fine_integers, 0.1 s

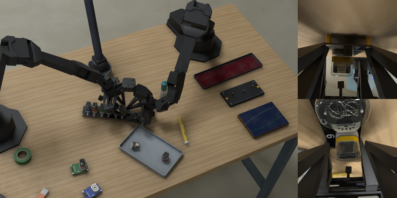R 229 -22 38, 30 40 -86, -80 60 0, 48. L 243 -13 17, -48 -65 -59, 81 -59 0, 49. Camera 1204 -659 1577, -49 38 -78, 54 84 7
22906,-2202,3786,-11929,23701,3197,4783,24321,-1257,1730,22209,11215,-11243,4909

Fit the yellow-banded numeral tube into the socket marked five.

22912,-2169,3797,-11919,23717,3209,3613,24323,-1272,1746,22212,11216,-11241,4443
